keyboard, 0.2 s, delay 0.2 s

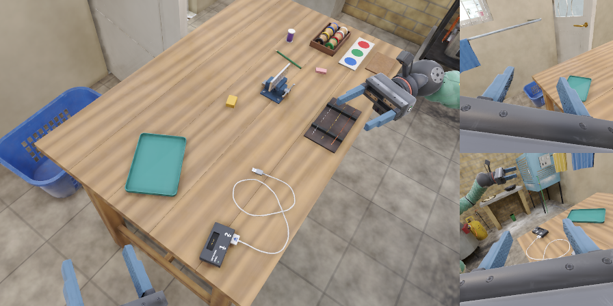R 329 540 511, -87 11 -48, -48 9 87, 82. L -140 468 138, -49 9 87, 81 42 41, 70. Camera 1614, 6 82 58, 100 -8 0

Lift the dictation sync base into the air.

R> a11 f6 s7 i2 q2 l1 x65 L> d2 f1 w3 x28
